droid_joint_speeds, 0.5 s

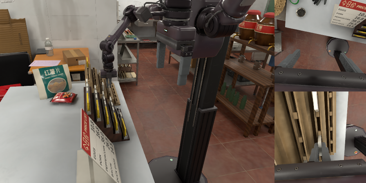R joints 74 67 -115 93 -50 -8 31, 394 -388 112, 0 0 -100, -99 11 0, 7. L joints -3 138 0 101 -74 46 109, 406 452 547, 0 0 -100, 0 -100 0, 110. Torso joints 936. Base. Camera 664 895 743, -31 -83 -46, -94 34 3

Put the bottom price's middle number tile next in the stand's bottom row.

[0.22, 0.04, 0.02, 0.32, -0.26, -0.07, 0.26, 1.00, -0.01, 0.00, 0.00, -0.01, 0.00, 0.00, 0.00, 0.00, -0.001, 0.000, 0.000, 0.000]
